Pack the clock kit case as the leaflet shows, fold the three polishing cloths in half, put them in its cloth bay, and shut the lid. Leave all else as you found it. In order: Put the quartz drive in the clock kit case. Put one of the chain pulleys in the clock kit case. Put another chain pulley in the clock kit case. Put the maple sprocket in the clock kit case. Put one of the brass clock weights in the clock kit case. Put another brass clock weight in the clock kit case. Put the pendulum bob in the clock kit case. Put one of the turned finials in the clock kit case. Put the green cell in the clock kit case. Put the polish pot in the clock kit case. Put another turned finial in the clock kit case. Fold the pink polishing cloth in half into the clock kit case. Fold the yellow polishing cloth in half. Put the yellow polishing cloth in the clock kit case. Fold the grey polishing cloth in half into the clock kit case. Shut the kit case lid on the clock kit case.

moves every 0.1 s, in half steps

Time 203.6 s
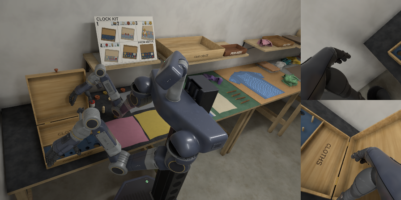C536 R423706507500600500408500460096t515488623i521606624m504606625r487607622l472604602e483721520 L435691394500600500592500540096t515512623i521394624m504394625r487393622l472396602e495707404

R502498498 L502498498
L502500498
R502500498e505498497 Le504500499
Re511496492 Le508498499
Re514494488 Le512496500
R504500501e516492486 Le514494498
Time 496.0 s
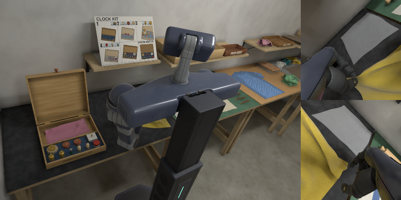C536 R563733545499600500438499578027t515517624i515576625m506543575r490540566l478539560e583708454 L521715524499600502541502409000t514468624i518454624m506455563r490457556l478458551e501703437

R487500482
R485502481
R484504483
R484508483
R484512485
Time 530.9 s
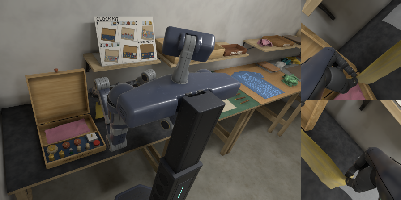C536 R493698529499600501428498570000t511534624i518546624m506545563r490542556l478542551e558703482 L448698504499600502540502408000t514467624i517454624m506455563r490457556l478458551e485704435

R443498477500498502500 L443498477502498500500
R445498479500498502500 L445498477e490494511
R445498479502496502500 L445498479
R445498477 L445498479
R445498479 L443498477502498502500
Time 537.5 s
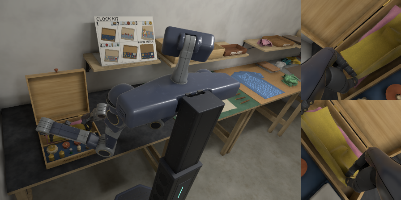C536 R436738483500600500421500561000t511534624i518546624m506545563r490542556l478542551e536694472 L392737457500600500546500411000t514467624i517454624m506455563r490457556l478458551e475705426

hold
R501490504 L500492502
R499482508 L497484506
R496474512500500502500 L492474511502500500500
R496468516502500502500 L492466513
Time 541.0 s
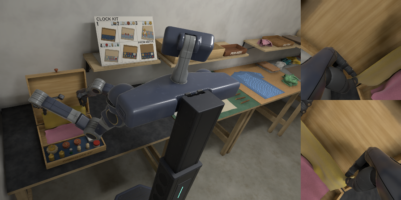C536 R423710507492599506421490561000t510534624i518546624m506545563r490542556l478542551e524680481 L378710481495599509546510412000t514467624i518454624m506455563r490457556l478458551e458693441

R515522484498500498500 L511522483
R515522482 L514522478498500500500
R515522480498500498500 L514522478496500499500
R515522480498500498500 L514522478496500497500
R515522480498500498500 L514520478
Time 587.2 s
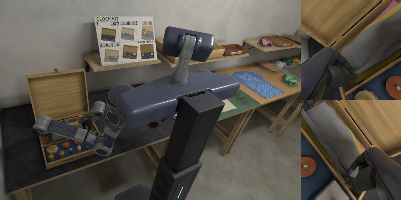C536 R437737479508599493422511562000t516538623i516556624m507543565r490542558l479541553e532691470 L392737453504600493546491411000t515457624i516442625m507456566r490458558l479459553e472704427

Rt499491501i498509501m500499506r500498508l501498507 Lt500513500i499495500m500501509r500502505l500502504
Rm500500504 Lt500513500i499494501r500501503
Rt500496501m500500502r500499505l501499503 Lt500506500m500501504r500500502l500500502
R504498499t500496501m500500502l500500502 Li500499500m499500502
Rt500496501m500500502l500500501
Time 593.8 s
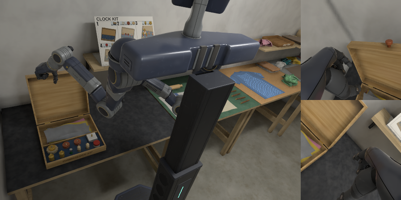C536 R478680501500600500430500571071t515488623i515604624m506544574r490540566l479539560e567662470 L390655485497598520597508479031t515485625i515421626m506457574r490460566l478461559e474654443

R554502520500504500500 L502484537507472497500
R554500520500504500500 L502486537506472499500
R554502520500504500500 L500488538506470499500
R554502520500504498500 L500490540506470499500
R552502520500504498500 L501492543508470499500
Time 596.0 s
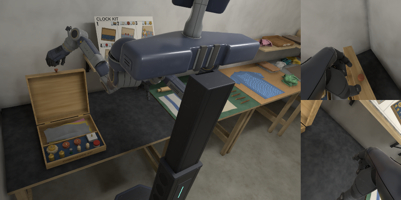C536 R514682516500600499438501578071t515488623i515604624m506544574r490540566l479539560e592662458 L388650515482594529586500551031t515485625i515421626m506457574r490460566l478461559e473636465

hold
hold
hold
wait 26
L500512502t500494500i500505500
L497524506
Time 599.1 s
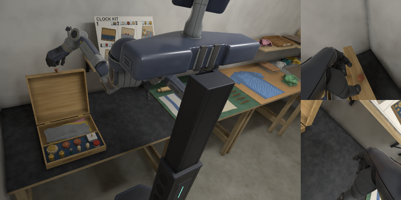C536 R514682516500600499438500578071t515488623i515604624m506544574r490540566l479539560e592662458 L387651516482594529586500551030t515484625i515422626m506457574r490460566l478461559e472636465

L495534507i500505500
L493536509t500495499i500505499r500500499
L495530509t500500499i500502500r499500500
L497520506t499500500
L500510500t500501500
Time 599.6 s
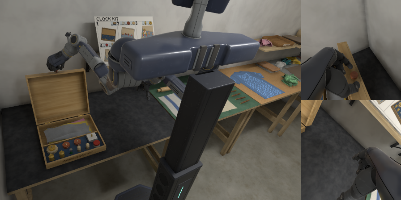C536 R514682516500600499438501578071t515488623i515604624m506544574r490540566l479539560e592662458 L386659518483594529586500551022t515479624i515427626m506457574r490460566l478461559e472637464

hold
Lr501500500
hold
hold
Lt500496501i500506500
hold
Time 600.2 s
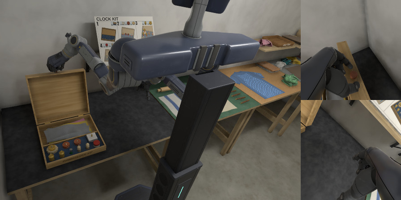C536 R514682516500600499438501578071t515488623i515604624m506544574r490540566l479539560e592662458 L386660518482594529586500551019t515477624i516429626m506457574r490460566l478461560e472637464

Lt500496500i500506499
Lt500495500i500506500
Lt500495500i500505500
Li500504500
Lt500495500i500506500
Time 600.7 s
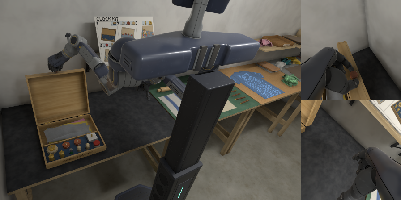C536 R514682516500600499438500578071t515488623i515604624m506544574r490540566l479539560e592662458 L386660518482594529586500551009t515471625i516437626m506457574r490460566l478461560e472637464

Lt500495500i500506500
Lt500499500i500504500
Lt501492497i501507497r500500499
Lt501485495i502514494m501500497r500500497l501500498
Lt502478492i503519492
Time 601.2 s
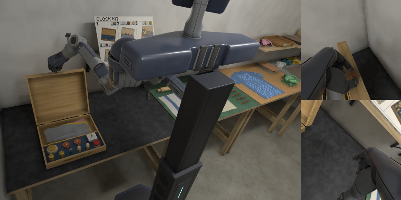C536 R514682516500600499438501578071t515488623i515604624m506544574r490540566l479539560e592662458 L386660518483594529586500551006t515469624i516440625m506456573r491460564l479461559e472637464

Lm500500497r500500497l501500497
Lm500500497r500500497
Li503519493m500500497l501500498
Lm500500497r500500497l500500498
hold
Lt502480493m500500497r499500497l500500498
hold
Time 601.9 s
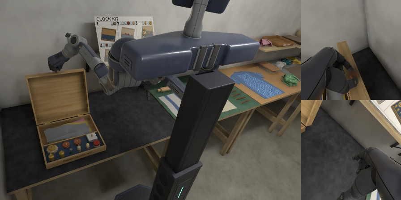C536 R514682516500600499438500578071t515488623i515604624m506544574r490540566l479539560e592662458 L386660518482594529586500551005t515468624i515440625m506456568r491460559l479460554e472637464

Lm500500497r500499498l500499498
hold
Lm500500497r500499499l500499498
hold
Lm500499498r499499499l500499499
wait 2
Lr500498499
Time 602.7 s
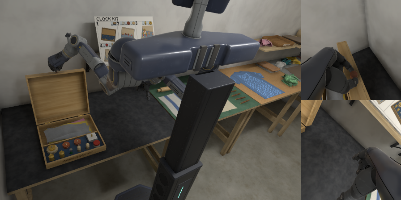C536 R514682516500600499438501578071t515488623i515604624m506544574r490540566l479539560e592662458 L386660518482594529586500551006t515468624i515440625m507455562r490458556l478458551e472637464

hold
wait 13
L506494489
L511492479
L519488469e522516491
L525486457
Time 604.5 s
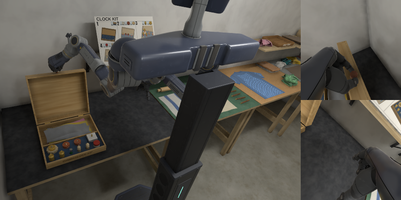C536 R514682516500600499438501578071t515488623i515604624m506544574r490540566l479539560e592662458 L388659515482594529586500551006t515468624i516440625m507455562r490457556l478458551e474640463

L529486454
L530488452
L528490452
L530492452
L530494450
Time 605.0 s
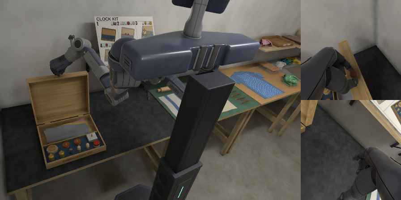C536 R514682516500600499438501578071t515488623i515604624m506544574r490540566l479539560e592662458 L395656502482594529586500551006t515468624i515440625m507455562r490457556l478458551e480647456

L530496450
L530498452
L528500452
L528502452
L530504452
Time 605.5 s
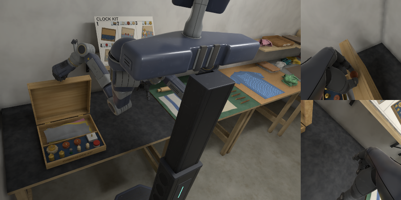C536 R514682516500600499438501578071t515488623i515604624m506544574r490540566l479539560e592662458 L403656489482594529586500551006t515468624i516440625m507455562r490457556l478458551e485654447

L530506450
L528508452
L528510452
L528512452
L527514454
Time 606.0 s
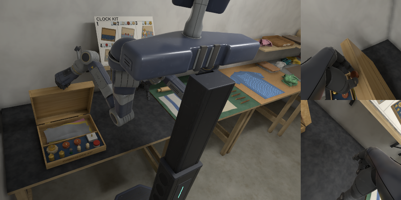C536 R514682516500600499438501578071t515488623i515604624m506544574r490540566l479539560e591662458 L410659477482594529586500551005t515468624i516440625m507455562r490457556l478458551e490660434

L527516456
L525516459
L519514467
L514510476
L511506483
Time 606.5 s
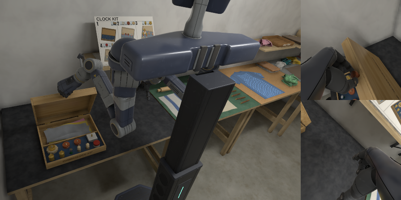C536 R514682516500600499438500578071t515488623i515604624m506544574r490540566l479539560e591663458 L416664467482594529586500551005t515468624i516440625m507455562r490457556l478458551e492663421

L505502491
L503500494
hold
hold
hold
hold
Lt501481493
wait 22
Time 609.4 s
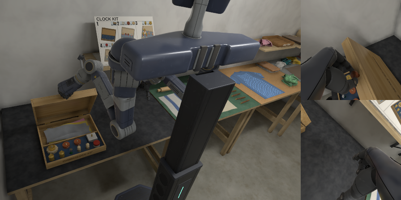C536 R514682516500600499438501578071t515488623i515604624m506544574r490540566l479539560e591663458 L416664466482594529586500551005t515468624i516440625m507455562r490457556l478458551e493663419

L505502491
L511508483
L516514472
L519520467
L522524463
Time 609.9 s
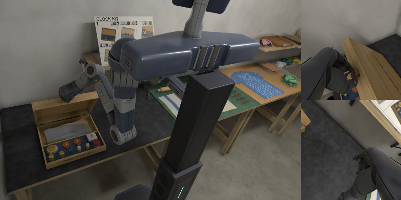C536 R514682516500600499438501578071t515488623i515604624m506544574r490540566l479539560e591663458 L419667461482594529586500551005t515468624i516440625m507455562r490457556l478458551e494664410

L522526463
L522528463
L522530465
L522532465
L519532467
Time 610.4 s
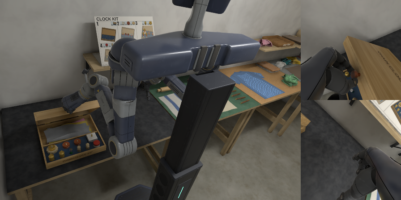C536 R514682516500600499437501578071t515488623i515604624m506544574r490540566l479539560e591663458 L425675452482594529586501551005t514468624i516440625m507455562r490457556l478458551e495661390

L519534469e500476433
L519534469
L519536471t503481494i504519492
L517538470
L516538472
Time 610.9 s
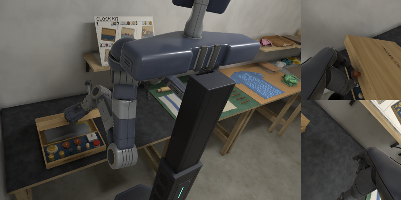C536 R514682516500600499438500578071t515488623i515604624m506544574r490540566l479539560e591662458 L429685443482594529586500551005t515468624i518441625m507455562r490457556l478458551e496653373

L516540474
R500500500 L516540476
L516540478e501478468
L513542480e498480473
L513542482
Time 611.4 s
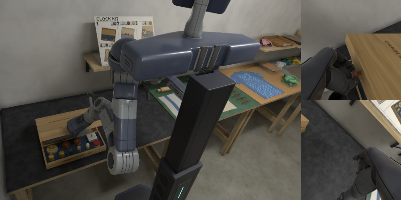C536 R514682516500600499438500578071t515488623i515604624m506544574r490540566l479539560e591663458 L433697437482594529586500551005t516468624i519441625m507455562r490457556l478458551e497647363

L513544482
L513544484
L510544485
L510546487
L510546487t503480494e497496495
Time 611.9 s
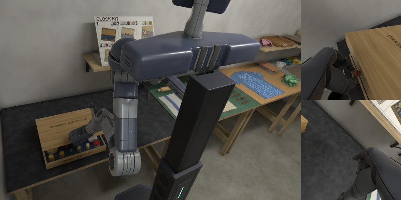C536 R514682516500600499438500578071t515488623i515604624m506544574r490540566l479539560e591662458 L436709432482594529586500551005t515468624i519441625m507455562r490457556l478458551e499644360

L508544489e494498497
L507546491e498502502
L507546493e499506506
L505546495t504480493e499508508
L505546495e498510510
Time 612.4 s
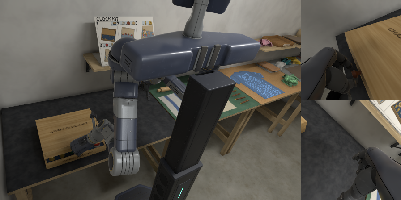C536 R514682516500600499438500578071t515488623i515604624m506544574r490540566l479539560e591662458 L438722429483594529586500551005t515468625i519441625m507455562r490457556l478458551e498645361

L505540497e498510512
L502532498e496508512
L502524500
L502516500
Lt505480493i500518493
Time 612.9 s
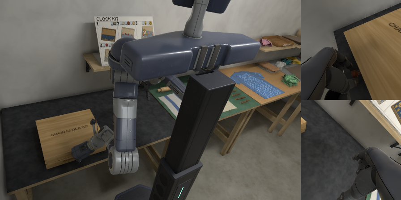C536 R514682516500600499438500578071t515488623i515604624m506544574r490540566l479539560e591662458 L439731428483594529586500551005t516468624i519441625m507455562r490457556l478458551e498646363

L502500502
hold
hold
hold
hold
hold
L500498500
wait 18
Lt503482494
hold
hold
Lt502491497i501509497
Lt501500500i500500501
Lt500501500i500499500
Lt501502500i500497500
L500500500t501503500i500497499
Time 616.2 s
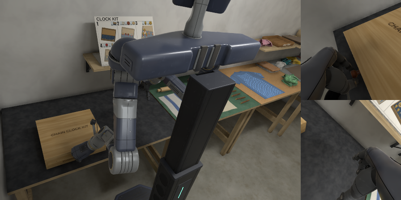C536 R514682516500600499438500578071t515488623i515604624m506544574r490540566l479539560e591662458 L439731428483594529586500551008t515470624i516439625m507455562r490457556l478458551e497647363

Lt500508500i499492500m500500502r500501502l500501501
Lt500516500i500484500m500503504r500500504l500502504
Lt499522500i499477500m500500506r500501503l500501503
Lt500525500i500474500m500500506r500502506l501501505
Lt500525499i500474499m500500506r500502505l501501504
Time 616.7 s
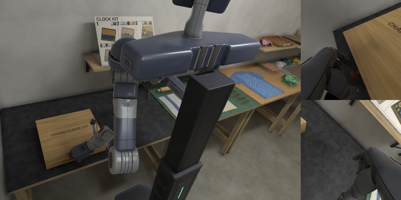C536 R514682516500600499438500578071t515488623i515604624m506544574r490540566l479539560e591662458 L438731428483594529586500551042t515492625i515414626m507456568r490458560l478460555e497647364

Lt500520498i501481498m500500505l501501504
Li501489498m500500504r500500502
Li500495499r500500502
Ll500500501
Lt500501500
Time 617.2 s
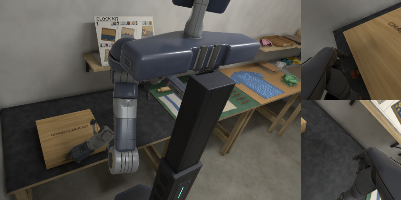C536 R514682516500600499438500578071t515488623i515604624m506544574r490540566l479539560e591662458 L438731428483594529586500551072t515512623i515394623m507456574r490460565l479461559e497647364

hold
hold
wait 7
L502498498
L502494498
L503488496
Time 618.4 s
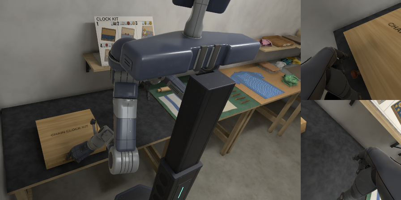C536 R514682516500600499438500578071t515488623i515604624m506544574r490540566l479539560e591662458 L439731428483594529586500551072t515512623i515394624m507456574r490460566l479461560e498647363

L505484495
L505480491
L505474491
L508468489
L508462487
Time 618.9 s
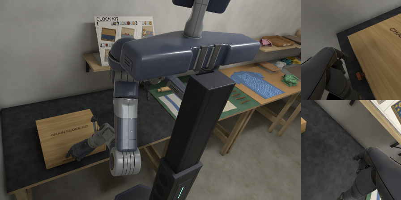C536 R514682516500600499438500578071t515488623i515604624m506544574r490540566l479539560e591662458 L440724426483594529586500551072t515512623i515394624m507456574r490460566l479461560e499643360

L508458487e502476474
L510454485e502474474
L510454485e506472475
L508456485e508472477
L508458485e505474479
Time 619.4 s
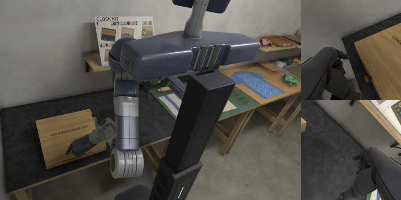C536 R514682516500600499438500578071t515488623i515604624m506544574r490540566l479539560e591662458 L442711422483594529586500551072t515512623i515394624m507456574r490460566l479461560e500636353

L508462487
L507468491
L507474493
L505480495
L503486494
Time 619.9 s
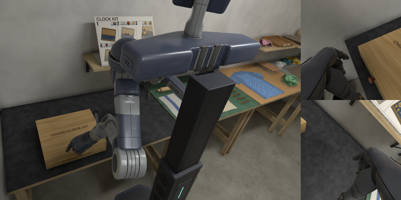C536 R514682516500600499438500578071t515488623i515604624m506544574r490540566l479539560e591662458 L444704420483594529586500551072t515512623i515394624m507456574r490460566l479461560e502631349

L503492496
hold
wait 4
L500500502
hold
hold
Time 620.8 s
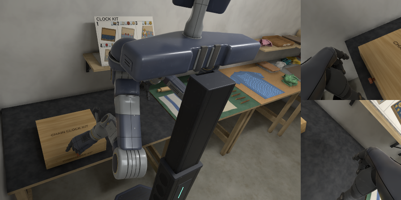C536 R514682516500600499438500578071t515488623i515604624m506544574r490540566l479539560e591662458 L444704420483594529586500551072t515512623i515394624m507456574r490460566l479461560e502631349

hold
hold
hold
hold
hold
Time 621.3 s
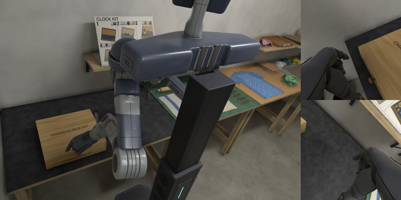C536 R514682516500600499438500578071t515488623i515604624m506544574r490540566l479539560e591662458 L444704420483594529586500551072t515512623i515394624m507456574r490460566l479461560e502631349

hold
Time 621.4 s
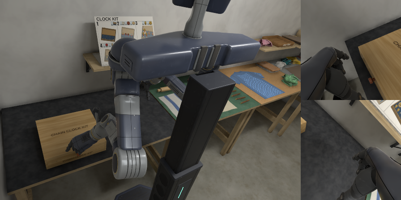C536 R514682516500600499438500578071t515488623i515604624m506544574r490540566l479539560e591662458 L444704420483594529586500551072t515512623i515394624m507456574r490460566l479461560e502631349

hold
hold
hold
hold
hold
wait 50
done
